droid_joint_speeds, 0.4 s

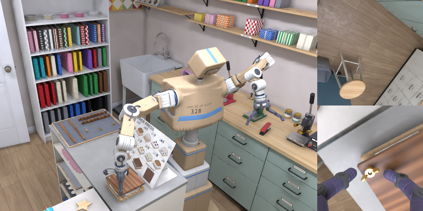R joints 113 70 -135 55 -74 20 -84, 305 -666 941, -1 1 -100, -93 38 1, 41, tips 0 -29 146, 0 29 147. L joints 147 22 -116 113 -71 22 37, 419 205 1193, 41 7 -91, 68 63 36, 126, tips 0 101 127, 0 -100 130. Torso joints 547. Base. Camera 1305 -1050 2031, -76 44 -48, 48 88 5

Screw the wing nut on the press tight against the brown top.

[0.01, 0.01, 0.01, 0.04, 0.01, -0.04, -2.09, 0.68, 0.000, 0.000, 0.000, 0.000, 0.000, 0.000, -0.01, 0.00, 0.00, 0.00, 0.00, -0.01, 0.00, 0.00, 0.000, 0.000, 0.000, 0.000, 0.000, 0.000, 0.003, 0.000, 0.000, 0.000]
